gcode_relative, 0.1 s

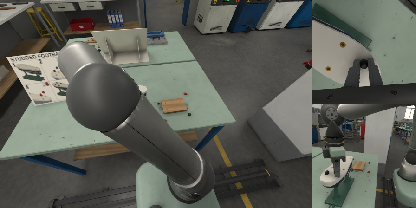R 453 338 180, 0 1 -100, -63 78 1, 15. Camera 6 138 631, 60 -10 -79, -16 -99 0

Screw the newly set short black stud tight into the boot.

G91 G1 X0.0 Y0.0 Z0.0 A0.0 B0.0 C0.0 S24.5
